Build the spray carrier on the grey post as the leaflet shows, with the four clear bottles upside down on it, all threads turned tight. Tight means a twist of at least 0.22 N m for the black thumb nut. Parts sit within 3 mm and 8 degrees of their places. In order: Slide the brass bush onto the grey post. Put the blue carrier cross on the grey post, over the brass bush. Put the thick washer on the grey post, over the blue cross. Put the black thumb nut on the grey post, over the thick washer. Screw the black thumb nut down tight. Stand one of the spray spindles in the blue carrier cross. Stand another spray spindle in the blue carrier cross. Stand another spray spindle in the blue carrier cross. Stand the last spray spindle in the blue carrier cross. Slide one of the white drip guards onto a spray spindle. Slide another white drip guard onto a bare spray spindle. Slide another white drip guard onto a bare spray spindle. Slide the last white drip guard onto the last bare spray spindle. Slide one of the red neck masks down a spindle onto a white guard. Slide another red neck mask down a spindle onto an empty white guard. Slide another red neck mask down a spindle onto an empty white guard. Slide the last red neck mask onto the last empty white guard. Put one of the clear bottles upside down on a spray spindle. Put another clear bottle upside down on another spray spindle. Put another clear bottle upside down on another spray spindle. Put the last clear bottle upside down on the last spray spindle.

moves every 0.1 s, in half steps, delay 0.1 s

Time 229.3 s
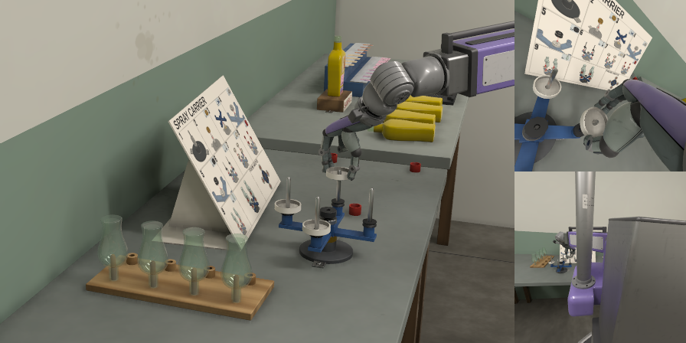C520 R542648656500600500433500574046t515513622i524575623m506575623r492528564l483531557e586594649

R502544501
R502544501
R500538503
R500534503t500514497i499491499m500494498
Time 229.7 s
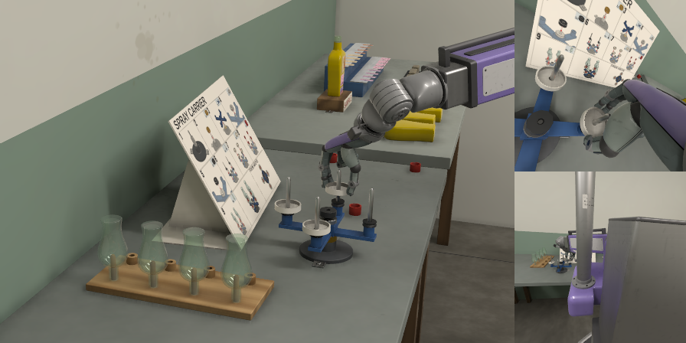C520 R542657656500600500433500574046t515513622i524575623m506575623r492528564l483531557e586603649

R500522503t500505500i499497500m500498500r500500499l501500500
R502512501t500499500i500501500m500501500r500500501l500500501
R502504501r499500500l500500501
Rt500499500i500501500m500501500r500500499l500500501
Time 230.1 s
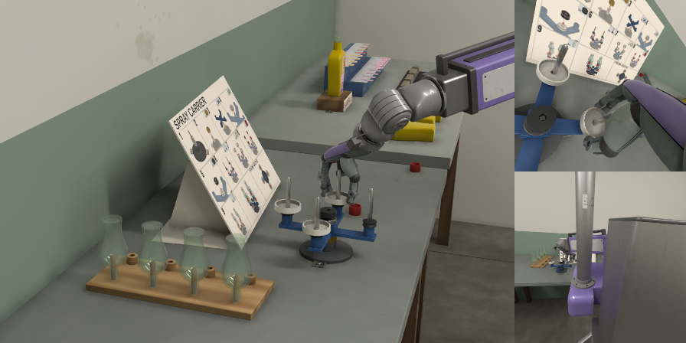C520 R542661656500600500433500574049t515512623i524576623m506576623r492528565l483531557e586605649

Ri500501500r500500499l501500500
Rt500497500i500503500m500503500
Rt501494500i500508500m500509500r500500503l500500504
R502496501i500509500m500510500
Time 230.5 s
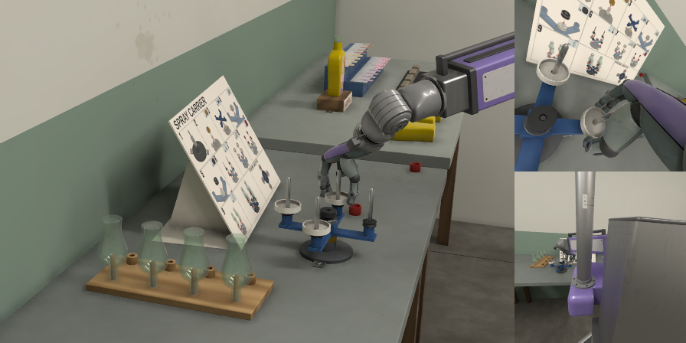C520 R542661656500600500433500574053t515510623i524578623m506578623r492528565l483531557e585605649

R502486501t500498500r499502509l500500509
R502472501t500501500m500503500l500500505
R502452501r500501505l500500506
R500432503r500501503l500500504
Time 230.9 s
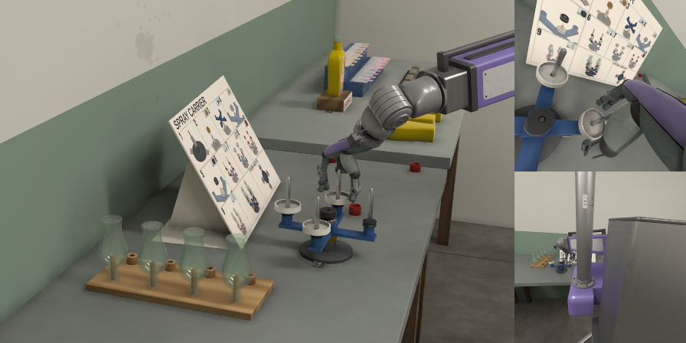C520 R542656656500600500433500574064t515507623i524586623m506587623r491530574l482531565e586602649

R499412504t500501500r500501503l500500504
R496400512l500501502
R486406539500498500500r500501502l500501502
R472422572500494500500l500501502
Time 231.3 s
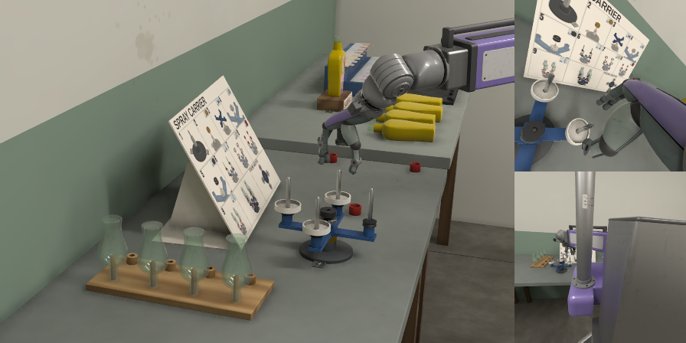C520 R541641657500600500433500574064t515508623i524586623m506587623r492531577l482531568e586591650

R461450598500492500500l500501502
R456472611500492500500l500501502
R454488617500492500500
R454494617500490503500
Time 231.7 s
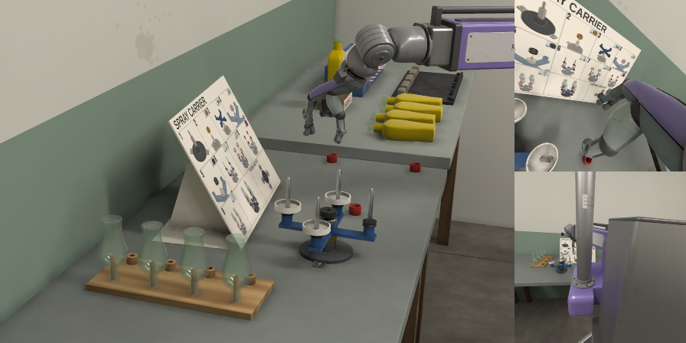C520 R532632678501600499429501570064t515508623i524586623m506587623r492531578l482532570e579582668

R454496617500490503500
R454498617502492501500
R452498619502492501500
R452498616502492501500
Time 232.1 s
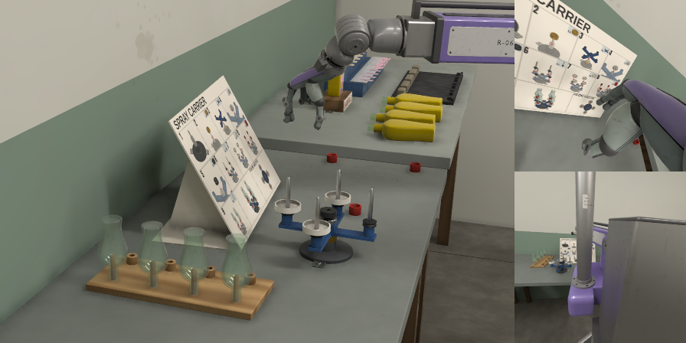C520 R524631697501600499425501566064t515508623i524586623m506587623r492531578l482532570e573582682

R452498616502490501500
R454498617502490501500
R452498619500492503500
R454500617500492503500
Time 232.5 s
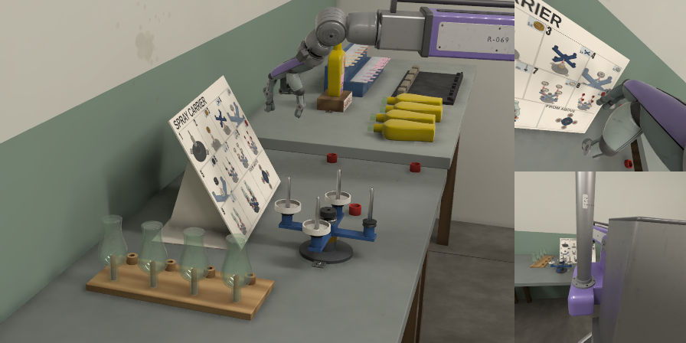C520 R514631719501600500421501561064t515508623i524586623m506587623r492531578l482532570e564581701

R454502617502492501500
R455506616502490501500
R455510616500492500500
R453516615500492500500
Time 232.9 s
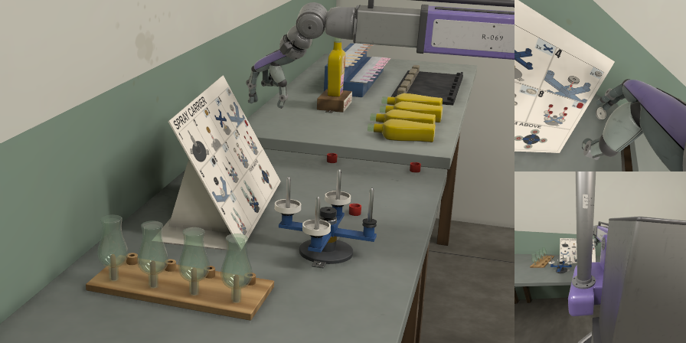C520 R503632744500600499417501555064t515508623i524586623m506587623r492531578l482532570e553582726

R454526613502492501500
R457536610500492503500
R460550605500492503500
R462562596502492501500
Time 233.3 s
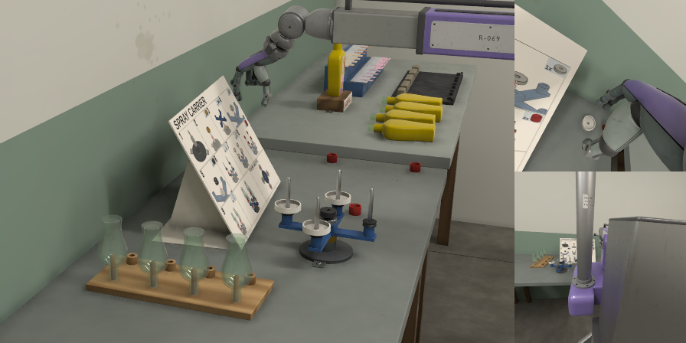C520 R495638762500600499414501551064t515508623i524586623m506587623r492531578l482532570e546586741

R467576582502494501500
R472590569500494500500
R481600553
R487598535
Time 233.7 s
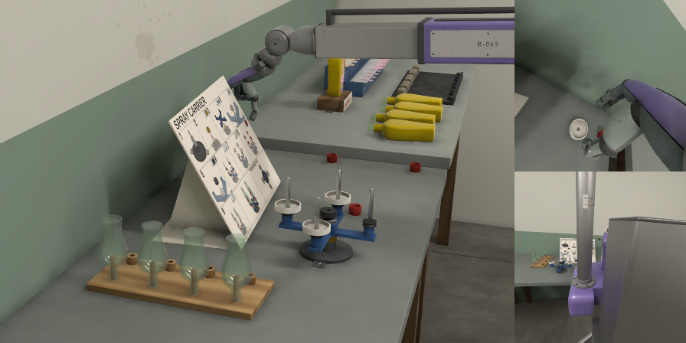C520 R488653778501600499412501547064t515508623i524586623m506587623r492531578l482532570e538598757

R496584519
R497566510502498501500
R500538503
R502514501
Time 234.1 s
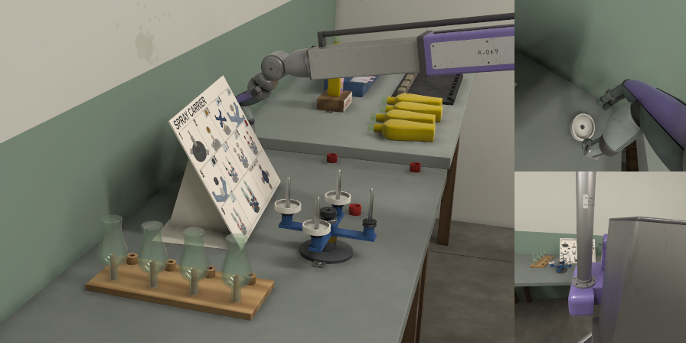C520 R487669782500600500411501546064t515508623i524586623m506587623r492531578l482532570e535613762

hold
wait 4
R502496497
hold
hold
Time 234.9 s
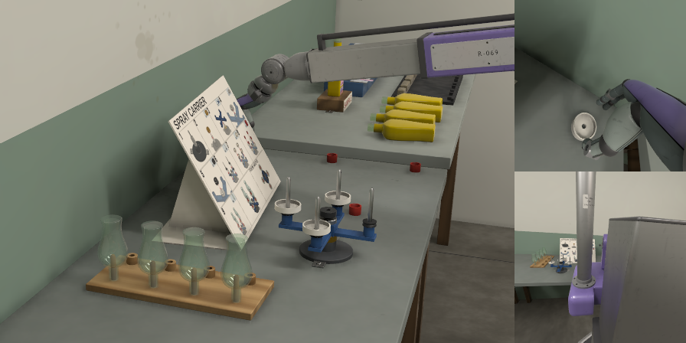C520 R487670782500600500411500546064t515508623i524586623m506587623r492531578l482532570e536615762

hold
R500518503
R499540504
R499552504
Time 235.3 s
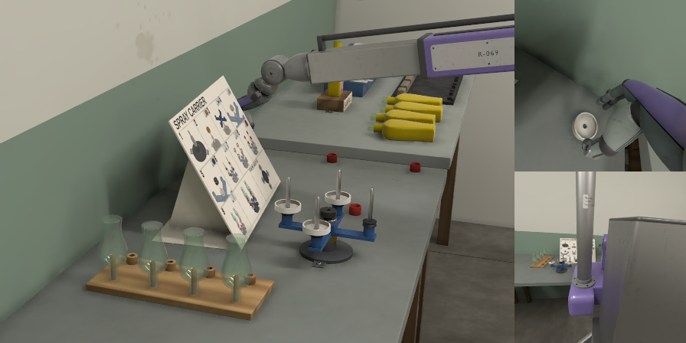C520 R487674782500600500411500546064t515508623i524586623m506587623r492531578l482532570e535618762

R500544500t500502500i500499500m500498500
R503530500t500505500i500496500m500495500
R503516500
R503506500i500496500m500495500
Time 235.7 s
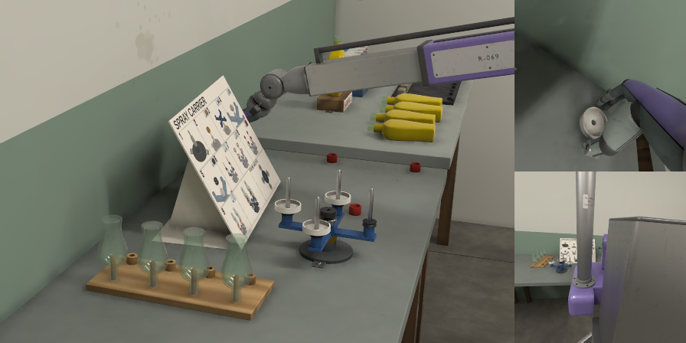C520 R486680782500600500411500546059t515511623i524584623m506584623r492531578l482532570e535624762

Ri500497500m500494500
Rt500502500i500496500m500494500
R502498501m500494500
Rt500504500i500496500m500494500
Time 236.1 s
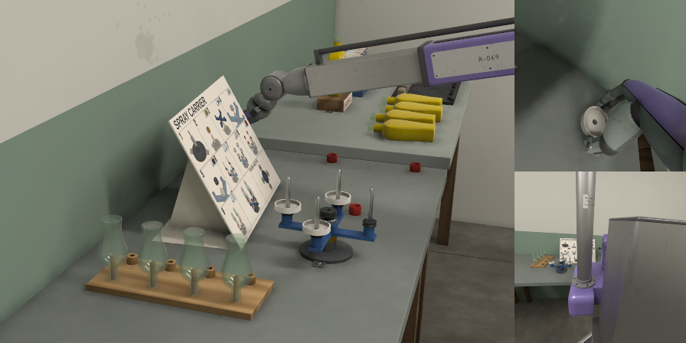C520 R486681782500600500411500546051t515513623i524580623m506578623r492531578l482532570e535625762

Rt500499499i500496500m500499499
Ri500495500
Ri500494500
Rt500506500i499498500m500496500
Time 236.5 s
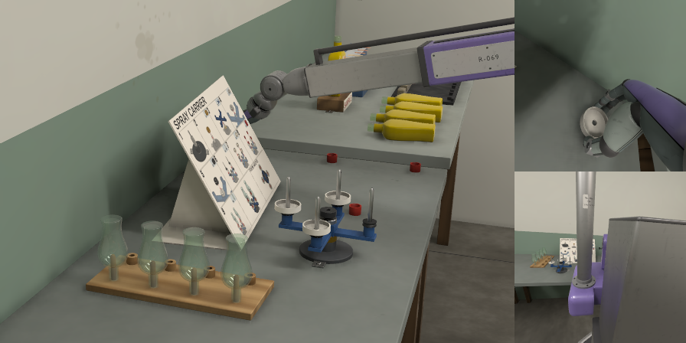C520 R486681782500600500411500546050t515511622i524576623m506577623r492531578l482532570e535625762

Rt501512499i499497499m500494499r500499497l501500498
Rt501518497i499494499m500491498r500499496l502499496
Rt501518497i499493499
Ri499491499m500490498r500499496l502499496
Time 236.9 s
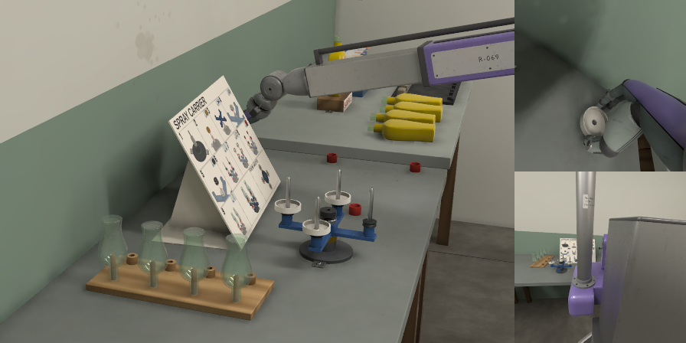C520 R486681782500600500411500546047t515514622i524576623m506575623r492531576l483532567e535625762

R503492500r500499496l501499496
R503480500r500499496l501499496
R502462497r500499496l501499496
R504444495r500499496l501500496
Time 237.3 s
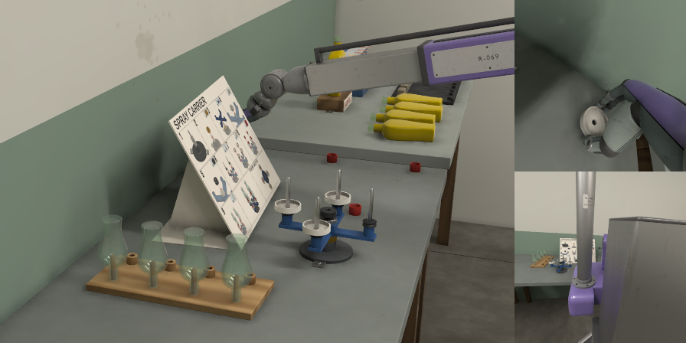C520 R486679782500600500411500546047t515514622i524576623m506575623r492530572l484530563e535624762

R505424489499502502500
R510410483r500499496
R515398469500502500500r500499496l500500498
R522396457500502500500
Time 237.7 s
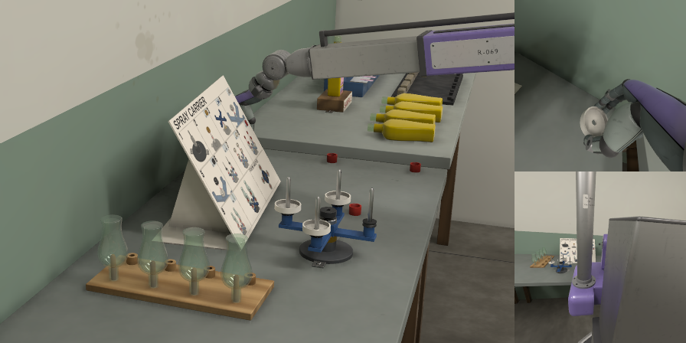C520 R488665779500600499412500547046t515514622i524576623m506575623r492529568l484530559e536612760

R528398441500504500500
R533406428500506500500r500500497l500501499
R537418416500506500500
R540430408500506500500
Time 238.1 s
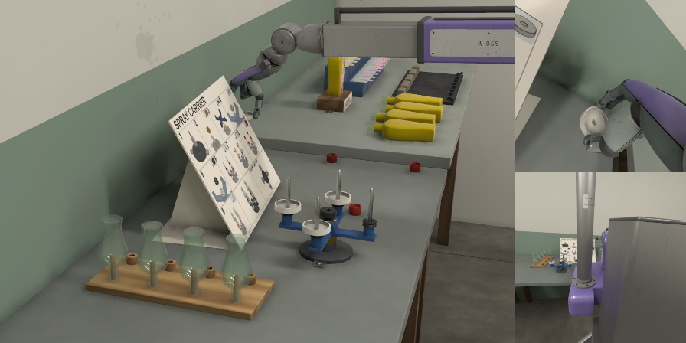C520 R493646768500600500413500550046t515514622i524576623m506575623r492528566l483531557e542596750

R545442402500506500500
R546450397500506500500m500490497r500501498
R547460395498506499500
R549468392498506499500
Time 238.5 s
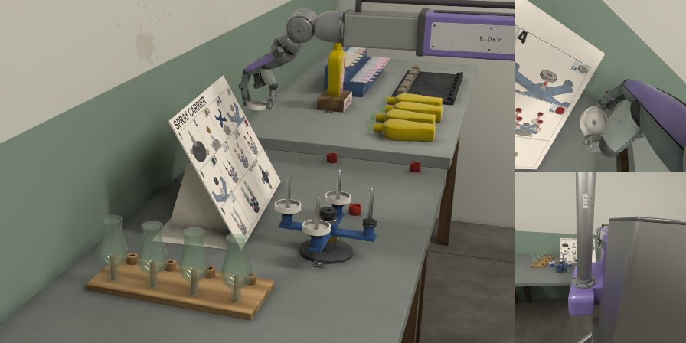C520 R501635749499600500415499553046t515514622i524576623m506575623r492528564l483531556e551586732

R549476392498506499500
R550482388498508499500
R549486389498508499500
R549488389500508500500
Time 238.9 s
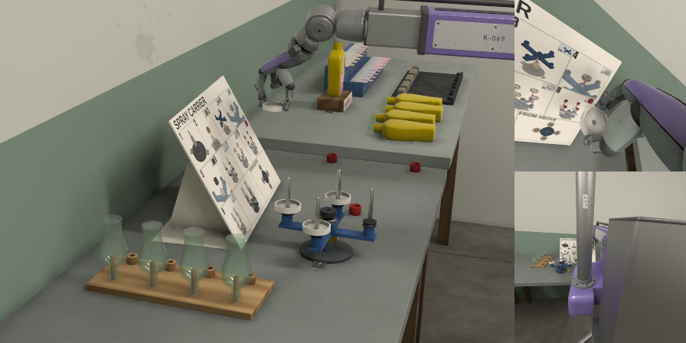C520 R511631728500600500418500558046t515514622i524575623m506575623r492529564l483531556e560582714

R549492389500506500500
R550494388498506499500
R550496388498506499500
R550496391498508499500
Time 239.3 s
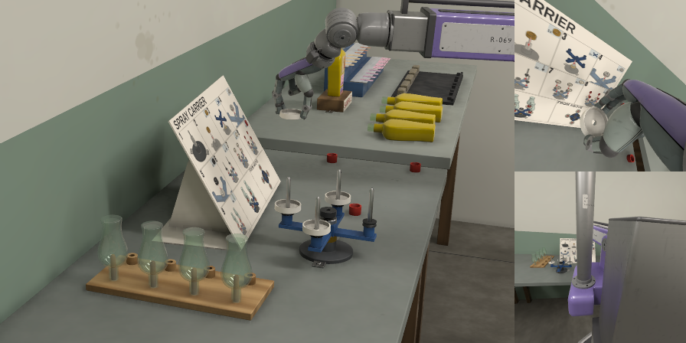C520 R522630703499600500421499562046t515514622i524575623m506575623r492529564l483531556e571581690

R550496388498506499500
R550496388498506499500
R550496388498506499500
R549496389498508499500
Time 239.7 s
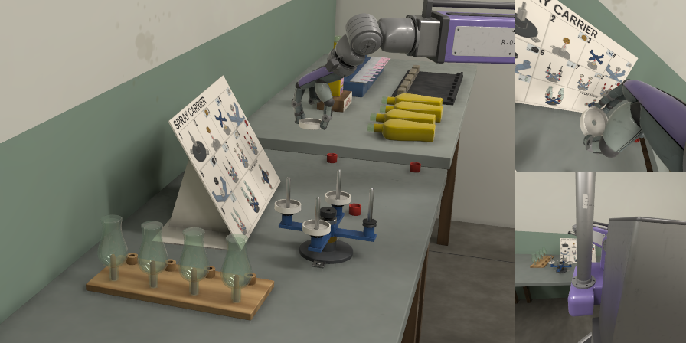C520 R530629685499600500424499565046t515514622i524575623m506575623r492529564l483531556e578580677

R549496389498508499500
R547496388498508499500
R548496387498506499500
R547496388498506499500
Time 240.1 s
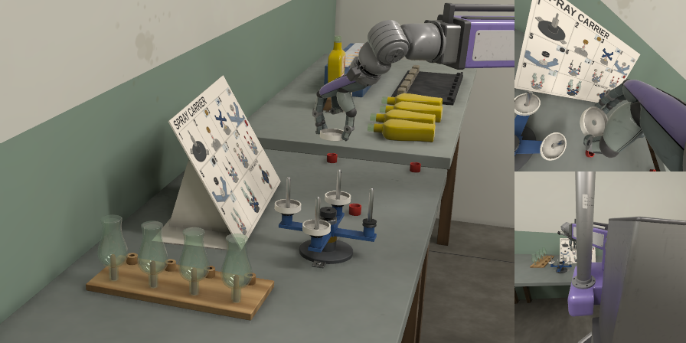C520 R541629661499600500428499569046t515514622i524575623m506575623r492529564l483531556e587580654

R550498388498506499500
R549502389498508499500
R545512394498506499500
R539526407498506499500
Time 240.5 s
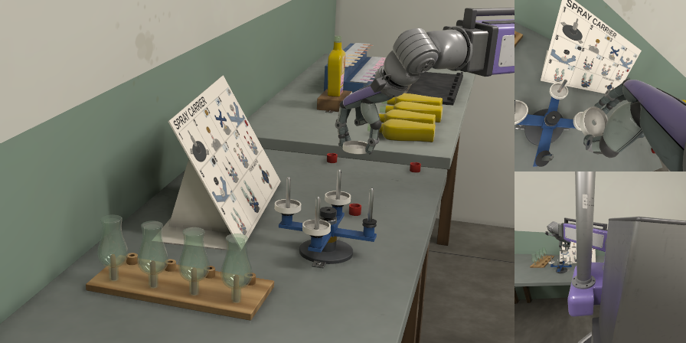C520 R551629639499600500431499573046t515514622i524575623m506575623r492529564l483531556e594580636

R530538428
R520546455
R511538478
hold
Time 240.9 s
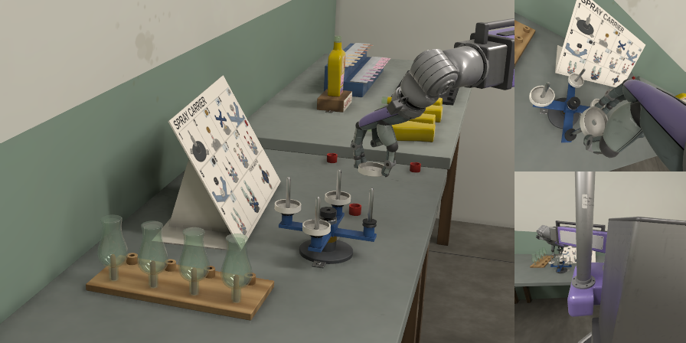C520 R555636629499600500433499574046t515514622i524575623m506575623r492529564l483531556e596585628

R501504498498500499500
hold
hold
hold
R500498503
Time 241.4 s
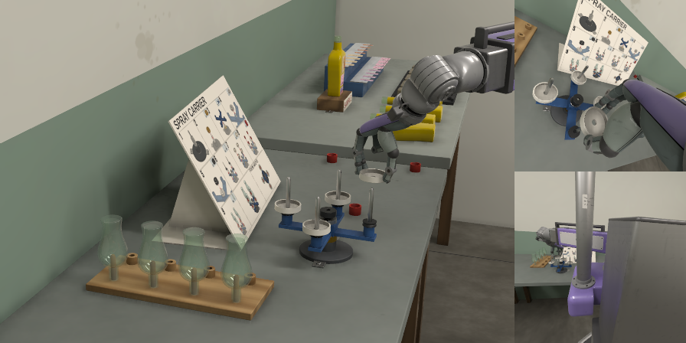C520 R555638629500600500433500574046t515514622i524575623m506575623r492529564l483531556e596587627

R499498504
hold
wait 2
R500518503t499516497i500492499
R499534504
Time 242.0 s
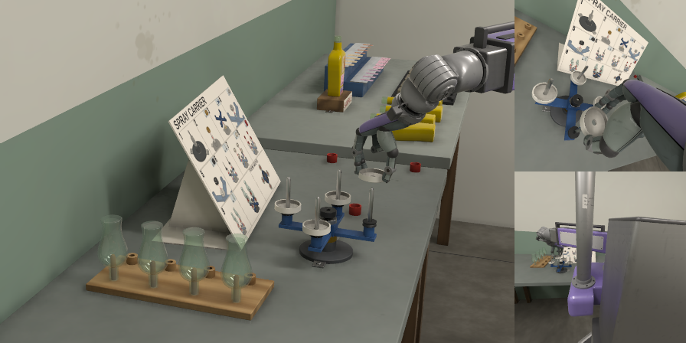C520 R555639629500600500433500574046t515514622i524575623m506575623r492529564l483531556e596588628

R499538504
R500526503
R502524501
R502528501t502516497m499489497
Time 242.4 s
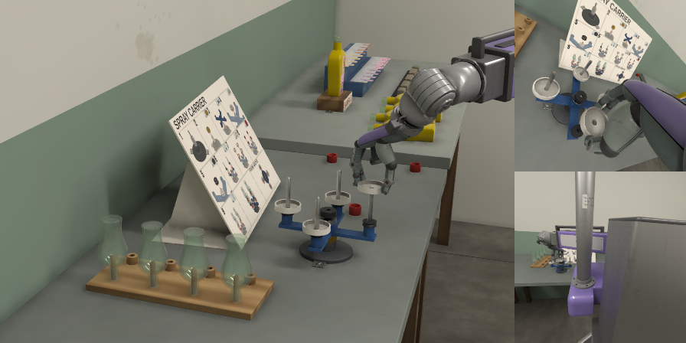C520 R555645629500600500433500574046t514514622i525575623m506575623r492529564l483531556e596592628

R500536503
R500540503
R500544503
R502544501
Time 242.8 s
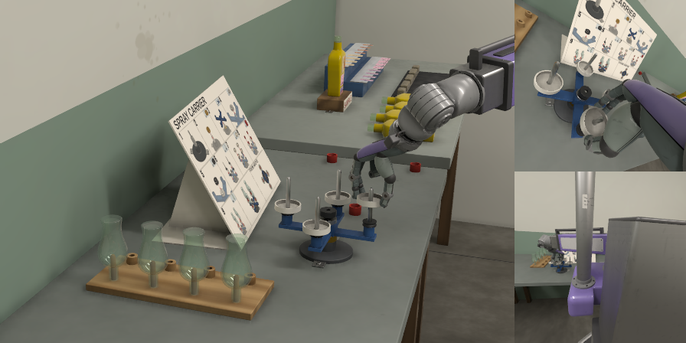C520 R555652629500600500433500574046t515514622i525575623m506575623r492529564l483531556e596598628

R502540501
R502532501t501512498i499494500m500492498
R502520501t500504500i500498500m500497500r500500499
R502512501t500499500i500501500m500501500r500500501
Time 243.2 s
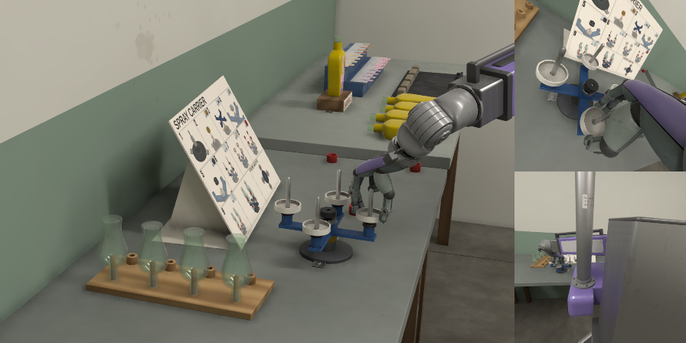C520 R555660629500600500433500574047t515514622i525576623m506575623r492529564l483531556e596604627

Rr499500500
Rt500499500i500501500m500501500r500500499
Ri500501500m500501500r500500499
Rt500497500i500503500m500503500
Rt500494499i500507500m500509499r500500503l500499504
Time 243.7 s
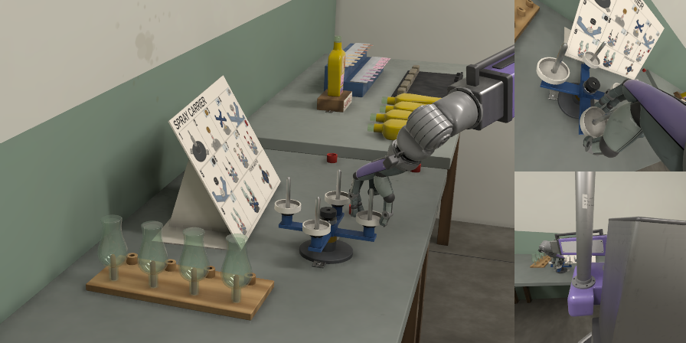C520 R555661629500600500433500574050t515512623i525577623m506577623r492529564l483531556e596606627

R499498502i499508500m500509500l500500505
R499488502t500498500r499501509l499500509
R500476503t500501500l500501506
R502456501t500502500i500502500r499501505l500500506
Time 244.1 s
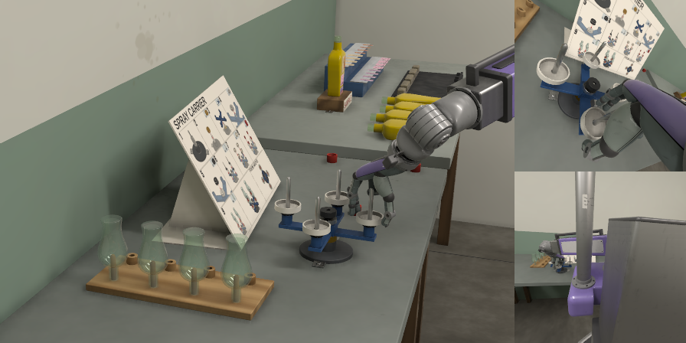C520 R555660629500600500433500574064t515506622i524585623m506585623r492529569l483531561e596605627

R502440501i500501500r500501503l500500505
R500418503r500501503l500500504
R498404509t500501500i500499500m501499500r500501504l500502505
R488410533t500504500i500495500m501495500
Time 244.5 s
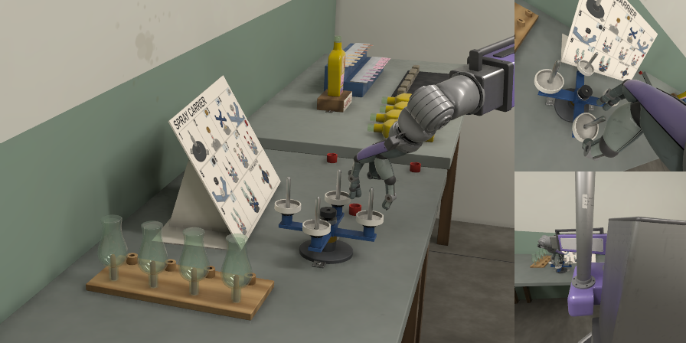C520 R555650629500600499433500574063t515508622i524587623m506586623r492530575l482531567e596596628

R474428563t500508500i500492500m500492500
R461462590t500510500i500490500m500489500
R455490606t500510500i500495500m500494500
R454510613i500496500m500495500
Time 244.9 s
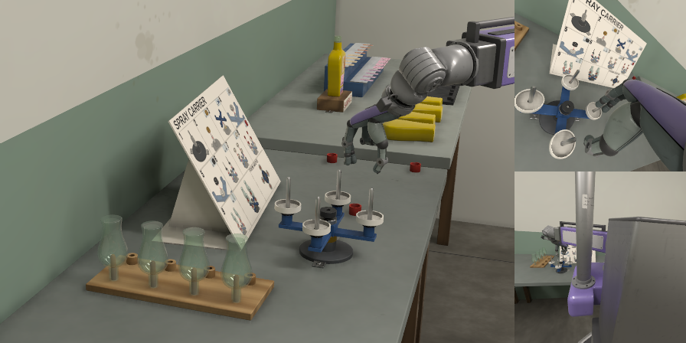C520 R549636642500600499433501574046t515516622i524578623m506577623r492531578l482532570e591585640

R458518615t500495500m500498499
R462520616t500499500i500495500m500495499r500500498l501500499
R464520617t500496500i500498500m500499500r500500499l500500501
R468518618t500502500
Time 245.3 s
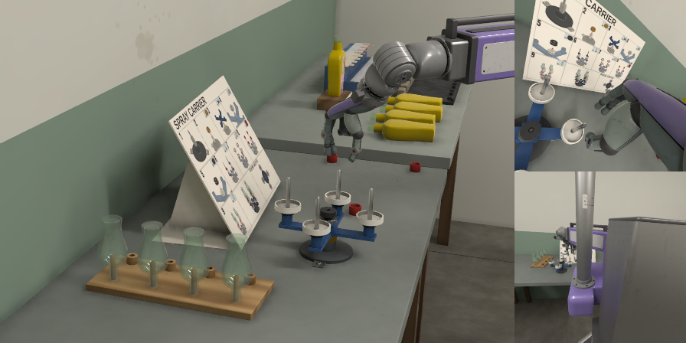C520 R541639663500600499432501574041t515517622i524574623m506573623r492531578l482532570e585588658

R471518620t500503500l500500501
R479518621i500499500m500499500
R480518622t501509499i499495500m500496499r500500498l501500498
R486518624t500502500i500499500m500501500r499500500l501500500
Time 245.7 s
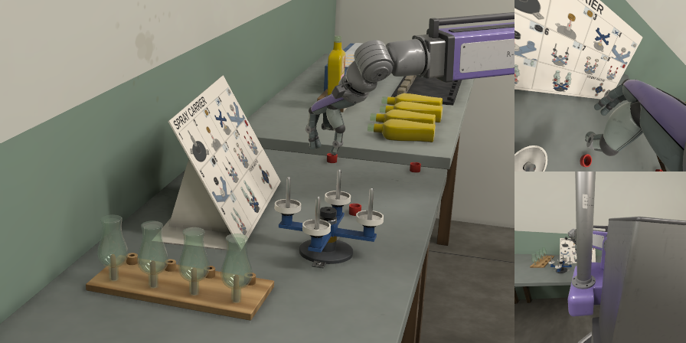C520 R536642683500600499432501574039t515519622i524574623m506573623r492531578l482532571e581590671

R491518625i500501500
R499518623m500503500r500500501
R502516623m500501500
R507516622
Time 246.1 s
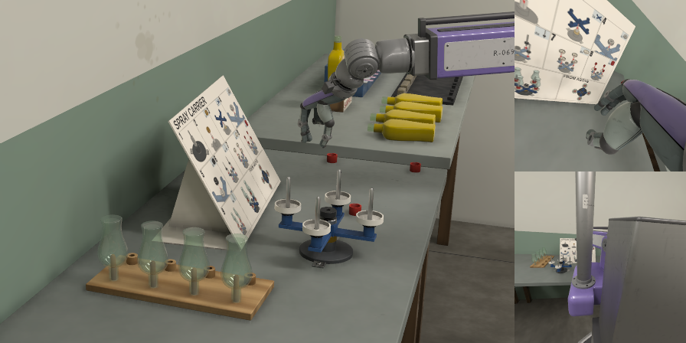C520 R533646709500600499432501574037t515522622i524573623m506574623r491531578l482532570e580594694

R513518624
R519518623
R523518621
R529518620
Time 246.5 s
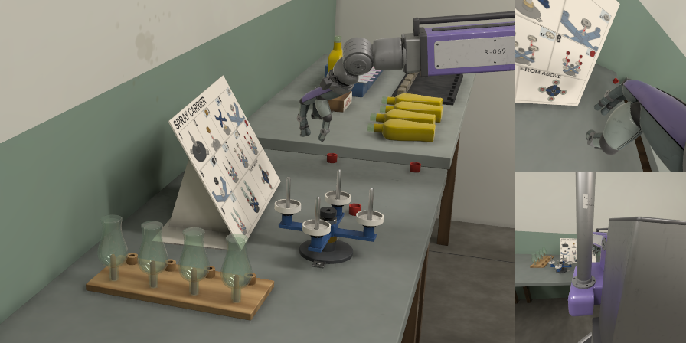C520 R534649729500600499432501574037t515521622i524573623m506574623r492531579l482532570e581596708

R535518618
R539518616503502500500
R543518614
R546522610
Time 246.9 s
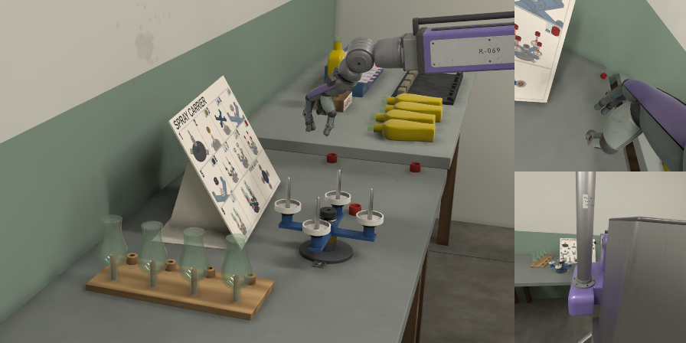C520 R540653752500600499433501574037t515521622i524573623m506574623r492531579l482532570e585599726

R548526610
R545538598
R542548585
R531556560
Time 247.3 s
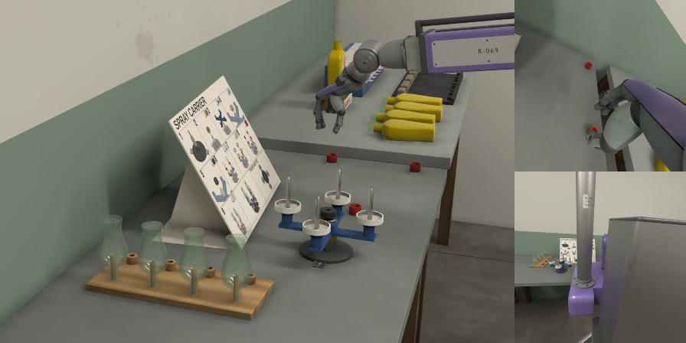C520 R548658773500600499433500574037t515521622i524573623m506574623r492531579l482532570e591603743

R520556537
R508538516
R504516505
hold
